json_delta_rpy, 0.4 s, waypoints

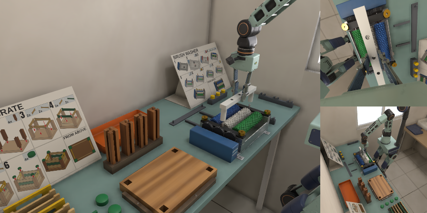R 402 57 188, 0 -2 -100, 100 -1 0, 27. Base. Camera -48 1045 654, 60 -66 -45, -74 -68 0

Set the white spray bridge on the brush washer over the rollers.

{"arm": {"position": {"x": -1.4, "y": 1.5, "z": -4.0}, "rotation": {"roll": 0.2, "pitch": 0.2, "yaw": 0.0}, "grip": 0.00}, "base": {"forward": 0.0, "left": -0.1, "turn_left": 0.0}}
